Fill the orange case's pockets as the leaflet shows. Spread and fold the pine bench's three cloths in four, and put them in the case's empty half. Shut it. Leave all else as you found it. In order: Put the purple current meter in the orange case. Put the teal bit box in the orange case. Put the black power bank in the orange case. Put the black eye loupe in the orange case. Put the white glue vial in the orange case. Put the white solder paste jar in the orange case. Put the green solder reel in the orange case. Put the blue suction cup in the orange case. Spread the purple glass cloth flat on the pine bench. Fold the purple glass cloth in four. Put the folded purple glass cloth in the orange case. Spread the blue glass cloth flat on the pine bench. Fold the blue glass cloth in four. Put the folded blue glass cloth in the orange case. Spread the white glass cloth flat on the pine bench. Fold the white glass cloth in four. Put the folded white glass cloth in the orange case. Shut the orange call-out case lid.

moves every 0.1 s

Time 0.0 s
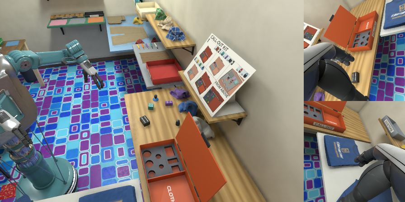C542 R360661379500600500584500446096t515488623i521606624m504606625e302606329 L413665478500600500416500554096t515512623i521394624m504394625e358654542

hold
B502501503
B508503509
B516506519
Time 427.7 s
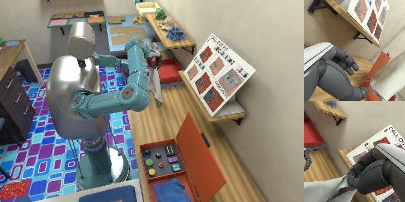C542 R504640483513599511578483560000t513545622i520556625m504556624e482619393 L502697522484509402401501516040t515480624i521426625m504426625e416693592

hold
hold
hold
hold
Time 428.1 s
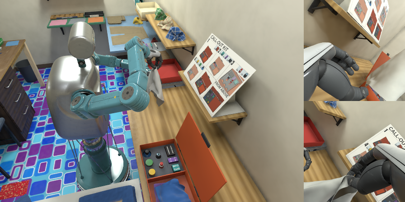C542 R504640483513599511578483560000t513545622i520556625m504556624e482619393 L502697522484509402401501516040t515480624i521426625m504426625e416693592

hold
hold
hold
hold
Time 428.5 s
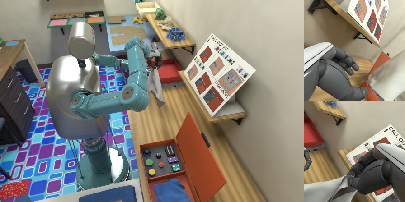C542 R504640483513599511578483560000t513545622i520556625m504556624e482619393 L502697522484509402401501516040t515480624i521426625m504426625e416693592

hold
hold
hold
hold
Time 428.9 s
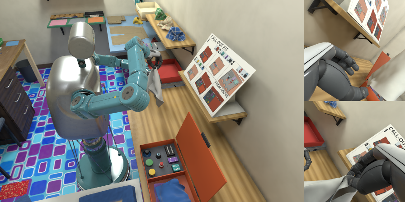C542 R504640483513599511578483560000t513545622i520556625m504556624e482619393 L502697522484509402401501516040t515480624i521426625m504426625e416693592

hold
hold
hold
hold
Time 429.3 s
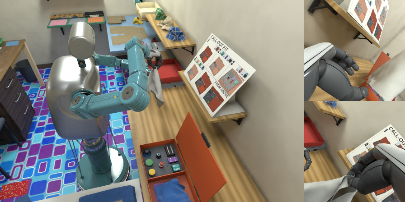C542 R504640483513599511578483560000t513545622i520556625m504556624e482619393 L502697522484509402401501516040t515480624i521426625m504426625e416693592

hold
hold
hold
hold
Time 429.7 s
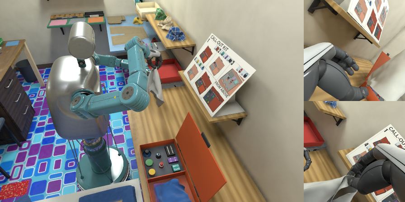C542 R504640483513599511578483560000t513545622i520556625m504556624e482619393 L502697522484509402401501516040t515480624i521426625m504426625e416693592

hold
hold
hold
hold
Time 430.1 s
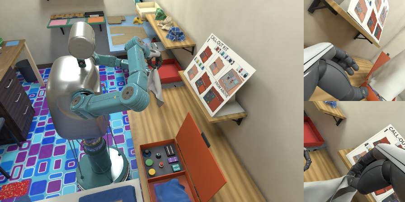C542 R504640483513599511578483560000t513545622i520556625m504556624e482619393 L502697522484509402401501516040t515480624i521426625m504426625e416693592

hold
hold
hold
hold
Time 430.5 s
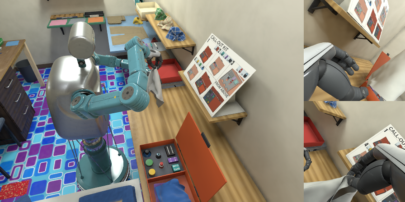C542 R504640483513599511578483560000t513545622i520556625m504556624e482619393 L502697522484509402401501516040t515480624i521426625m504426625e416693592

hold
hold
hold
hold
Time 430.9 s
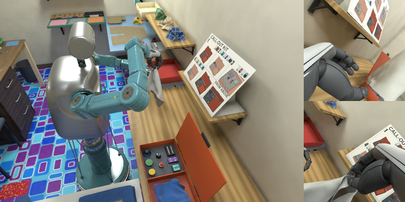C542 R504640483513599511578483560000t513545622i520556625m504556624e482619393 L502697522484509402401501516040t515480624i521426625m504426625e416693592

hold
hold
hold
hold
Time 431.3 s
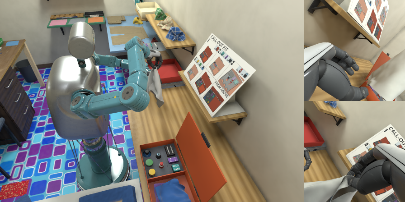C542 R504640483513599511578483560000t513545622i520556625m504556624e482619393 L502697522484509402401501516040t515480624i521426625m504426625e416693592

hold
hold
hold
hold
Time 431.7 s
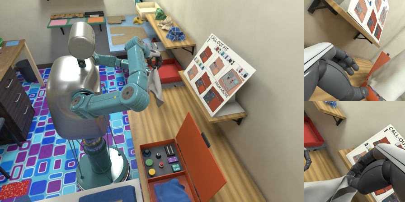C542 R504640483513599511578483560000t513545622i520556625m504556624e482619393 L502697522484509402401501516040t515480624i521426625m504426625e416693592

hold
hold
hold
hold
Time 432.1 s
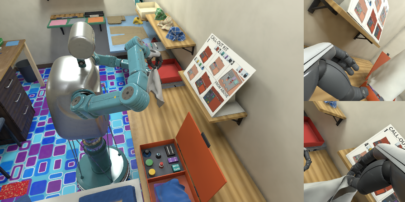C542 R504640483513599511578483560000t513545622i520556625m504556624e482619393 L502697522484509402401501516040t515480624i521426625m504426625e416693592

hold
hold
hold
hold
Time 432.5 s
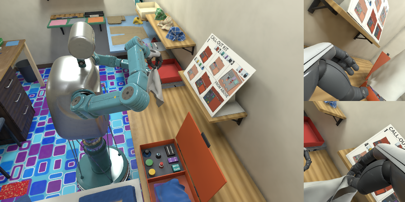C542 R504640483513599511578483560000t513545622i520556625m504556624e482619393 L502697522484509402401501516040t515480624i521426625m504426625e416693592

hold
hold
hold
hold
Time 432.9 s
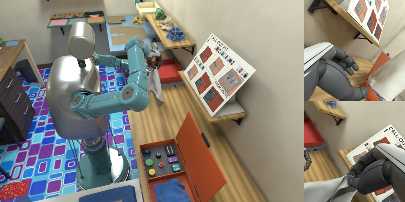C542 R504640483513599511578483560000t513545622i520556625m504556624e482619393 L502697522484509402401501516040t515480624i521426625m504426625e416693592

hold
hold
hold
hold
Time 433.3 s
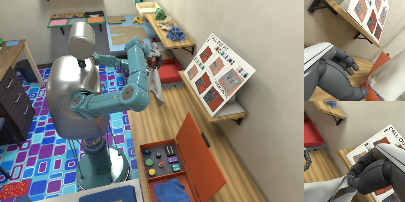C542 R504640483513599511578483560000t513545622i520556625m504556624e482619393 L502697522484509402401501516040t515480624i521426625m504426625e416693592

hold
hold
hold
hold
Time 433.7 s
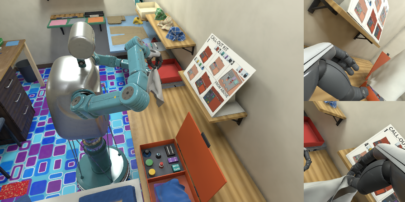C542 R504640483513599511578483560000t513545622i520556625m504556624e482619393 L502697522484509402401501516040t515480624i521426625m504426625e416693592

L500502498498498501500
L500506495497496502500
L499511490494492503500
L499514485492490504500i500499500e485524487
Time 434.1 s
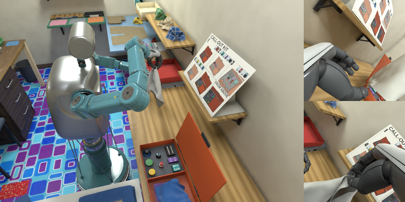C542 R504640483513599511578483560000t513545622i520556625m504556624e482619393 L502700519492502400400498508040t515480624i521426625m504426625e414695591

L499516482490488504500i500501500e484528483
L500517482489487505500e484527482
L500518482489487505500e483528478
L499518482490487505500i500499500e482530473
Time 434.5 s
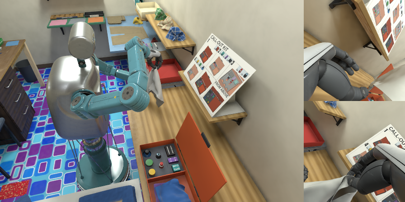C542 R504640483513599511578483560000t513545622i520556625m504556624e482619393 L502707512510488401401491491040t515480624i521426625m504426625e407707584

L499517481490487505500t500496500i500501500m500501500
L499517481490486505500t500500501i500499500m501500500
L500516481490486505500t500497500i500502500m500501500
L500514480489487505500t500501500i500501500
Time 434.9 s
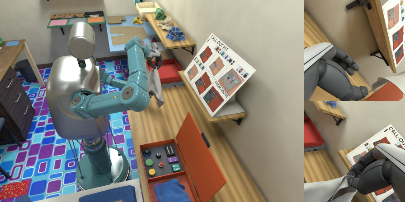C542 R504640483513599511578483560000t513545622i520556625m504556624e482619393 L503713504530475408405481474037t515479624i521427625m504426625e400718570

L501512476490488505500
L503511473491489504500t500501500i500499500
L504507472492490504500i500500501m500501500
L504503474494492503500
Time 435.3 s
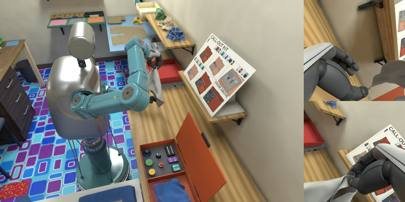C542 R504640483513599511578483560000t513545622i520556625m504556624e482619393 L505716493545466417411472463038t515479624i521427626m504427625e395726551

L503501480496494502500i500501500
L502501488497496501500
L501501495
hold
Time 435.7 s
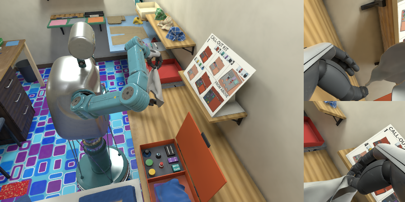C542 R504640483513599511578483560000t513545622i520556625m504556624e482619393 L506717489549464421414469460037t515479624i521428625m504428625e393728540

L500500500
hold
hold
hold
hold
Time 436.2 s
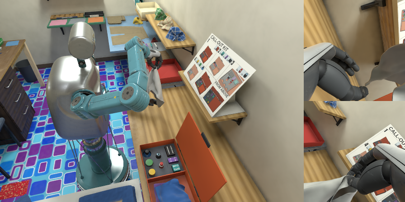C542 R504640483513599511578483560000t513545622i520556625m504556624e482619393 L506716489549464421414469460037t515479624i521428625m504428625e393728541

hold
hold
hold
hold
hold
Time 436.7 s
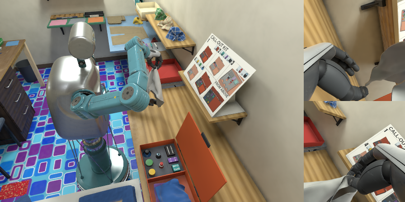C542 R504640483513599511578483560000t513545622i520556625m504556624e482619393 L506716489549464421414469460037t515479624i521428625m504428625e393728541

hold
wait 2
L501499498t500499500
L503498496t499500500
L505495494500500501500t500496500i500502500m500501500
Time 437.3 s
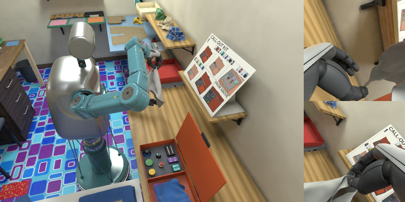C542 R504640483513599511578483560000t513545622i520556625m504556624e482619393 L506716488549464421414469460037t515479624i521428625m504428625e394728540

L506493491t500498500i500501500
L507492490t500497500i500502500
L507492489t500500501i500501500m500501500
L507493490t500497500i500502500
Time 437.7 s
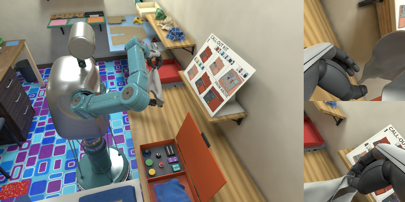C542 R504640483513599511578483560000t513545622i520556625m504556624e482619393 L509713484550464421414469460032t515476624i521430625m504429625e399728541

L506494491t500501500i501500500
L504495494i500499500
L502497496i500499500
hold
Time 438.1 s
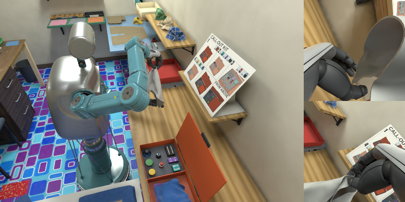C542 R504640483513599511578483560000t513545622i520556625m504556624e482619393 L511711482550464421414469460033t515477625i521429625m504429625e402728541

hold
Lt500497500i500502500m500502500
Lt500494500i500504500m500504500
Li500504500m500505500
Lt500495500i500505500m500505500
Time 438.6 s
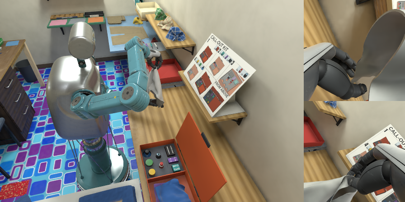C542 R504640483513599511578483560000t513545622i520556625m504556624e482619393 L511711481550464421414469460025t515473625i521433625m504433625e402728541

Lt500496500i500505500m500505500
Lt500498499i500501500m500501500
Lt501491497i500505498m500502499
Lt500498500i500501500m500501500
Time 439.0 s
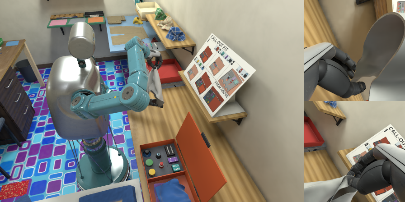C542 R504640483513599511578483560000t513545622i520556625m504556624e482619393 L511711482550464421414469460016t516468623i521437625m504436625e402728541

Lt500495499i500504499m500502499
Lt500492498i500506499m500503499
Lt499502501i500500501m500501501
Lt499501501i500501501m500503501
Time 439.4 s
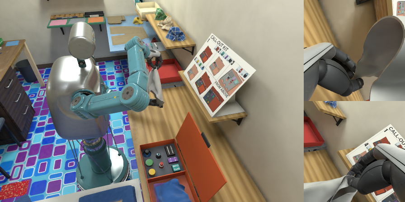C542 R504640483513599511578483560000t513545622i520556625m504556624e482619393 L511711482550464421414469460006t516461622i521442624m504439624e402728541

Lt500502502i500501501m500503501
Lt500498501i500504500m500505500
Lt500497500i500504500m500505500
Lt500496500i500505500m500505500
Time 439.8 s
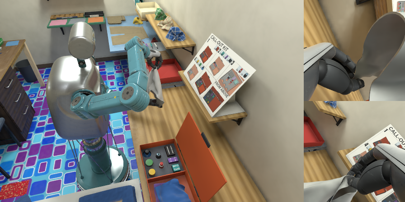C542 R504640483513599511578483560000t513545622i520556625m504556624e482619393 L511711482550464421414469460004t515463624i521444625m504444625e402728541

Lt500496500i500505500m500505500
Lt500496500i500505500m500505500
Lt500495500i500506499m500505500
Lt500494500i500507499m500505500
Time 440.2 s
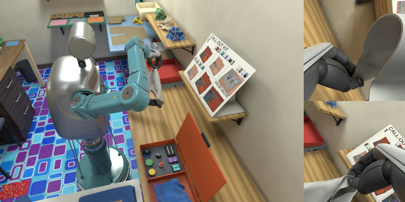C542 R504640483513599511578483560000t513545622i520556625m504556624e482619393 L511711482550464421414469460000t515461625i521447626m504449626e402728541

hold
Lt501486495i498510496m500505497
Lt503474489i497517493m501509495
Lt504466484i497522490m501511494
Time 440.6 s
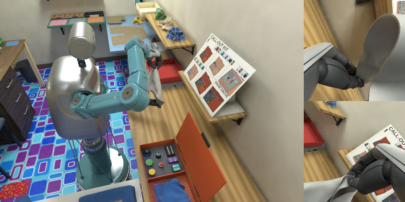C542 R504640483513599511578483560000t513545622i520556625m504556624e482619393 L511711482550464421414469460000t515461626i522450625m504452625e402728541

hold
Li496520490
hold
hold
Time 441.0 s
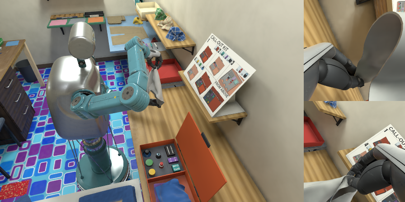C542 R504640483513599511578483560000t513545622i520556625m504556624e482619393 L511711482550464421414469460000t515461626i522450626m505454625e402728541

hold
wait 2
R501503497500498500500 L500499502502503499500
R502507492500496501500 L500498505503505499500
R503513485501493502500 L499496511506509498500
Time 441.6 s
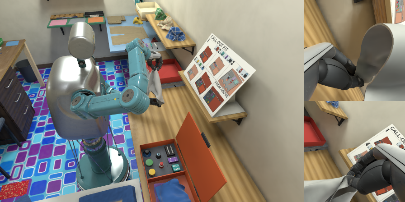C542 R504642481512599511576483563000t513545622i520556625m504556624e483620391 L510711483545466418412471463000t515461626i522450626m505454625e404727545

R504518480502490503500 L498494515508513497500
R504521477502489504500 L497492518510515496500
R504523476501488504500 L497492518511516495500
R503524478501488504500 L497492519511516495500
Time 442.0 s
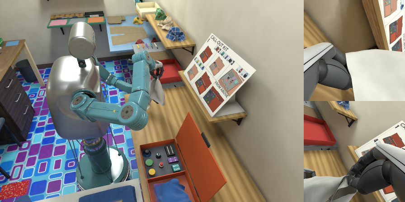C542 R506651472505599515565485574000t513545622i520556625m504556624e481631379 L508708489525477406404481480000t515461626i522450626m505454625e412717567

R503524481500488503500 L498493518511517496500
R502522486498488502500e494515484 L498492518511517496500e516472529
R501520489497488501500 L498491517510516496500e514475522
R500520492496488500500 L498491517511516496500e514475518
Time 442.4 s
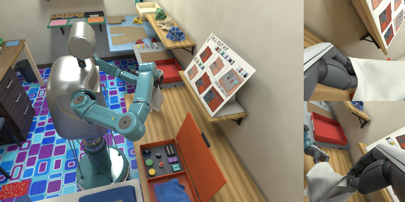C542 R506660466501599513552489585000t513545622i520556625m504556624e479638372 L507705496501491400401488500000t515461626i522450626m505454625e419706579

R499521493495488500500 L498489516511516496500e516475516
R499522494495488500500 L498487516513514495500e515473517
R499522495495488500500 L498485516514511494500
R499521496495488499500 L497483516516509493500
